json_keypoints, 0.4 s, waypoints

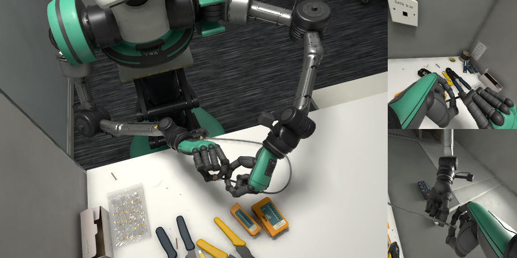R 602 82 168, 97 8 -23, 15 55 82, 0, tips 18 36 106, 20 54 107, 6 45 63, -10 43 56, -22 42 51. L 598 101 148, -29 -75 -59, -96 24 16, 0, tips 18 -37 107, 19 -51 109, 7 -45 62, -10 -43 55, -22 -42 51. Camera 842 19 791, -54 6 -84, 24 97 -9
{"right": {"points": [485.3, 72.5, 195.9, 600.2, 76.8, 160.0, 603.2, 87.8, 176.5], "thumb": [18.5, 36.1, 105.8], "index": [20.2, 54.3, 107.4], "middle": [6.3, 45.1, 62.5], "ring": [-10.0, 42.8, 55.6], "little": [-22.0, 42.5, 50.7]}, "left": {"points": [633.0, 191.5, 218.9, 588.7, 103.3, 149.9, 607.8, 98.5, 146.7], "thumb": [17.7, -37.0, 106.9], "index": [19.2, -50.9, 108.6], "middle": [6.6, -44.7, 62.1], "ring": [-10.4, -43.3, 55.5], "little": [-22.1, -42.2, 50.6]}}

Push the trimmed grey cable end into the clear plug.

{"right": {"points": [485.3, 72.1, 195.6, 600.2, 76.3, 159.8, 603.2, 87.4, 176.2], "thumb": [20.5, 48.1, 98.8], "index": [21.4, 42.4, 99.5], "middle": [6.3, 45.2, 62.5], "ring": [-10.2, 42.8, 55.6], "little": [-21.5, 42.0, 51.0]}, "left": {"points": [631.6, 187.3, 219.2, 587.5, 99.7, 149.4, 606.8, 94.8, 146.2], "thumb": [20.0, -52.0, 97.9], "index": [22.1, -36.9, 97.6], "middle": [6.6, -44.6, 62.5], "ring": [-10.6, -43.6, 55.3], "little": [-21.4, -41.3, 51.2]}}
